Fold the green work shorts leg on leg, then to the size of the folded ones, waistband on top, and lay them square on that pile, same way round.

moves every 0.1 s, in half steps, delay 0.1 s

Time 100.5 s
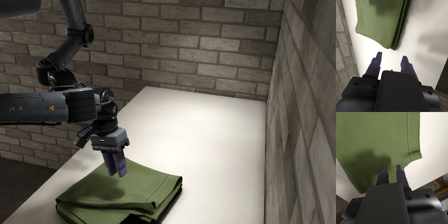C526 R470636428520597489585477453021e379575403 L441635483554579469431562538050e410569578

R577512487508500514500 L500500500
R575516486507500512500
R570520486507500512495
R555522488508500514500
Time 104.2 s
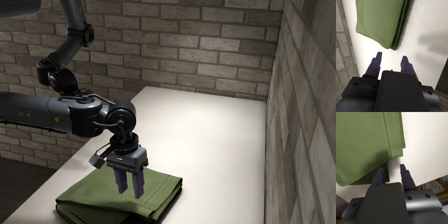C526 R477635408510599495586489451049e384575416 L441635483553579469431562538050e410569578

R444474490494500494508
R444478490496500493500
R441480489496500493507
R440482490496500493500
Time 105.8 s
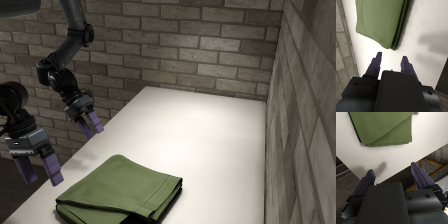C526 R426623401529594484582467453094e321578411 L441635483553579469431562538050e410569578

hold
hold
R500500500
L500500500500500500505
L501494506502500503500
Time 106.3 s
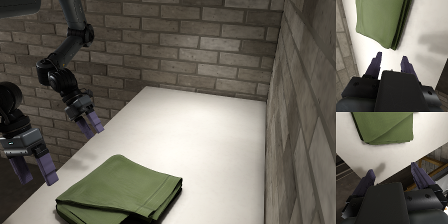C526 R424623401530594483582466454094e317576409 L441635483554579469431562538050e410569578

L503488514503500505513e515492510
R500500500 L504484520506500506500
L506482524505500509514
L506480527506500510500
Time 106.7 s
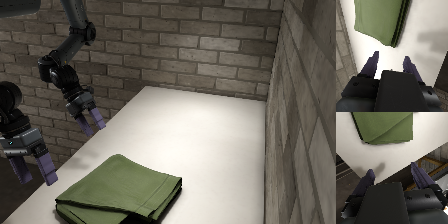C526 R424623401530594483582466454094e317577409 L441633485551581471429559540063e413567580

L506478531506500510508
L505478529506500510500
L507478528506500510508
L506478527505500509500
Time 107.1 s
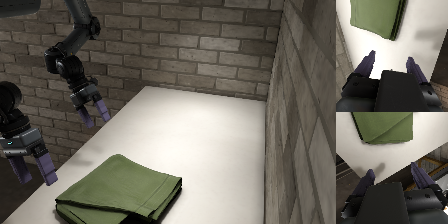C526 R424623401530594483582466454094e317577409 L443628492544586475425551542081e417562586

L506480527505500509505
L504482523505500509500
L504486519506500506500
L501492511
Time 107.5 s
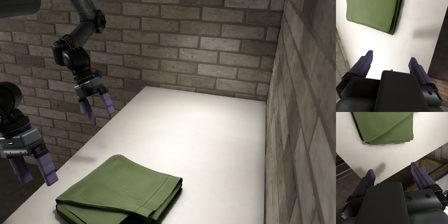C526 R424623401530594484582466454094e317577409 L444624497538590478422544544094e422556591

hold
hold
hold
hold
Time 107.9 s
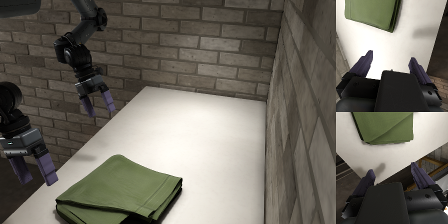C526 R424623401530594483582466454094e317577409 L444623499537590479421543545094e423555592

hold
hold
hold
hold
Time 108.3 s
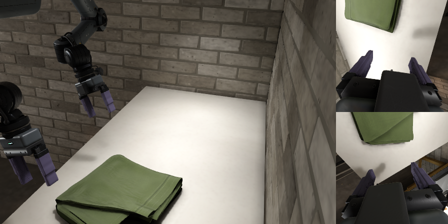C526 R424623401530594483582466454094e317577409 L444623499537590479421543545094e423555592

hold
hold
hold
hold
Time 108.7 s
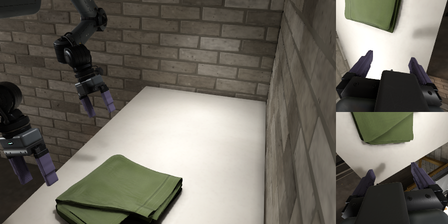C526 R424623401530594483582466454094e317577409 L444623499537590479421543545094e423555592

done
